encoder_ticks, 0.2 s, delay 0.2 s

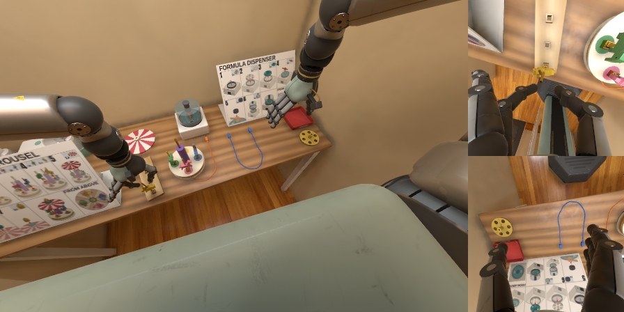R joints -29 137 26 120 -58 28 61, 458 -322 267, 0 0 -100, 0 100 0, 126, tips 0 -75 145, 23 74 147, 0 74 147, -23 74 147. L joints 117 42 -130 126 -67 5 -86, 412 241 136, -3 9 -100, 26 -96 -9, 26, tips 0 22 144, 23 -95 136, 0 -21 146, -23 -103 129. Torso joints 716. Base. Camera 120 -19 667, 50 -14 -86, -27 -96 0
1720,3604,2341,3414,1390,2364,2738,126,0,-75,145,23,74,147,0,74,147,-23,74,147,3376,2520,574,3487,1288,2101,1069,26,0,22,144,23,-95,136,0,-21,146,-23,-103,129,716,0,0,2048

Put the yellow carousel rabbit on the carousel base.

1719,3604,2341,3414,1390,2362,2739,126,0,-75,145,23,74,147,0,74,147,-23,74,147,3326,2547,587,3467,1275,2062,1033,26,0,22,144,23,-99,132,0,-21,146,-23,-102,129,717,0,0,2048
